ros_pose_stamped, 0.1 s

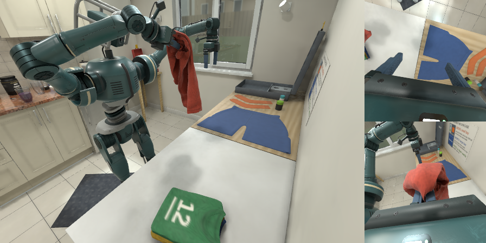R 445 43 1402, 7 90 -42, 100 -8 1, 5. L 434 395 1271, 0 0 -100, 0 100 0, 110. Base. Camera 886 -539 1460, -51 70 -49, 82 57 -3
right_pose: {position: {x: 0.4454, y: 0.0430, z: 1.4022}, orientation: {x: -0.617, y: -0.574, z: -0.397, w: 0.363}}
right_gripper: {position: 0.0049}
left_pose: {position: {x: 0.4344, y: 0.3954, z: 1.2714}, orientation: {x: 0.000, y: 1.000, z: 0.000, w: 0.000}}
left_gripper: {position: 0.1100}
base: {forward: 0.0000, left: 0.0000, turn_left: 0.000}

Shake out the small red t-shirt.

right_pose: {position: {x: 0.4448, y: 0.0422, z: 1.4121}, orientation: {x: -0.617, y: -0.574, z: -0.397, w: 0.364}}
right_gripper: {position: 0.0025}
left_pose: {position: {x: 0.4344, y: 0.3954, z: 1.2814}, orientation: {x: 0.000, y: 1.000, z: 0.000, w: 0.000}}
